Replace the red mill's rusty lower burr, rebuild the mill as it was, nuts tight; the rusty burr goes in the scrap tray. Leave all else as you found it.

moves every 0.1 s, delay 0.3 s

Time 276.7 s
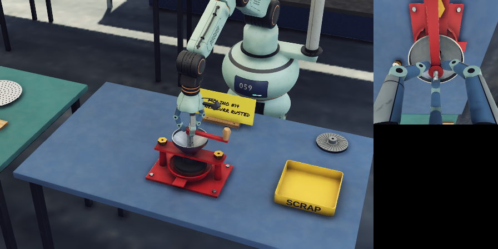C535 R509771627500600500422500437024t500481647i517510647m481511647e545676699

Rt500517492i481489488m519489489
R500500500500500499500
R499499500499500495500i482490489
R498498500497500491500t500515493
R498497501496501489500
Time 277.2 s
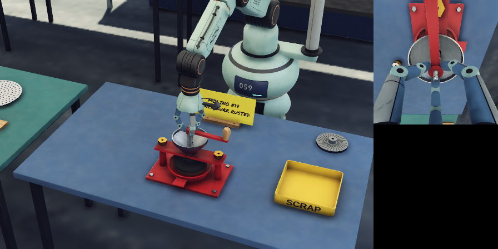C535 R509771627500600500422500437021t500482646i516509647m483509646e545677699

R499496501496500490500t500517492i479488487m520490489
R499493500498500493500t500519489i476487484m521489487
R500489500t500520489i474486483m522488487
R500478500t500521488i473486482m522487486
R500467501
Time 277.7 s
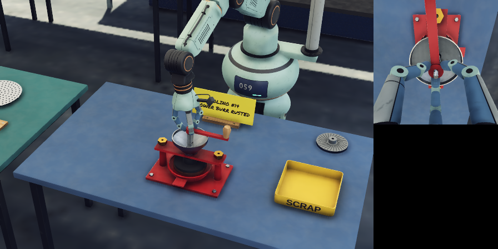C535 R508770627515599495423508437021t500482647i517508647m484509645e541678700

R497466504499499500500m522487487
R493472511500497499500
R483486525500495499500
R474499538500492499500
R471508544500489499500
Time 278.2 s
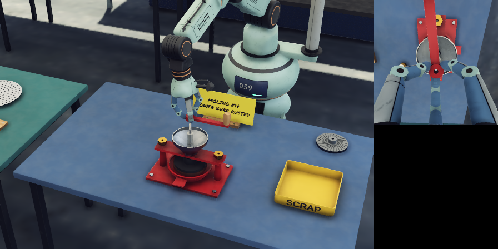C535 R507756628516599494423509436020t500482646i517508647m484509645e541674703

R470514545500487499500
R471519544500486500500
R472522543501485500500
R473524541501485500500
R472528541500484499500
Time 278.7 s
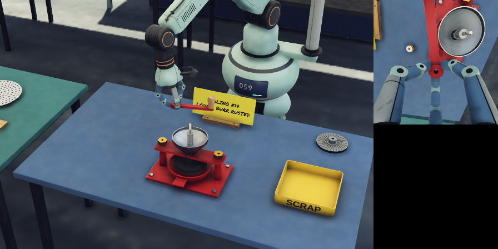C535 R493759649517598497437509423020t500482646i517508647m484509645e536668712

R474531538500484499500
R476534537501485500500
R479537533501486500500i473486481m521487488
R480541531500485500500
R482545526500486500500
